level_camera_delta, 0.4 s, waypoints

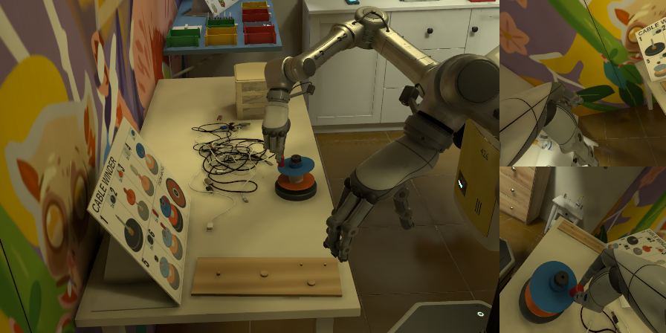R 58 729 1306, -1 100 -2, -24 -2 -97, 4, tips 16 36 134, 17 65 135, 7 49 68, -11 47 60. L 155 470 616, -1 100 0, 90 0 43, 104, tips 9 10 133, 25 -112 135, 6 -113 135, -11 -113 131. Base. Camera 838, -2 50 86, 100 3 0

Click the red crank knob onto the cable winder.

R502503500500500499496t505538482i508464481m500500500r500500500 L499500500 B500500500
